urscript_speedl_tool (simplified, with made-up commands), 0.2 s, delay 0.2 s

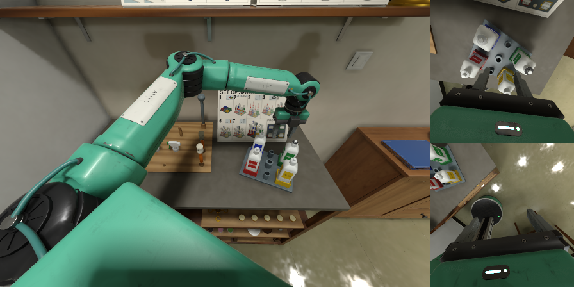R 511 195 88, 0 100 0, 87 0 -49, 110. L 283 414 454, 0 100 0, 100 0 -1, 56. Base. Head 29 46. Camera 1488, 0 72 70, 100 0 0

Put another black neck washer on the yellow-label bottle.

right: speedl(in_tool([0.002, 0.001, 0.001, 0.00, 0.00, 0.00]), a=5)
right: rq_move(0)
left: speedl(in_tool([-0.003, -0.248, -0.001, 0.00, 0.00, 0.00]), a=5)
left: rq_move(135)
set_base([0.000, 0.000, 0.00])
set_head([0.00, 0.00])
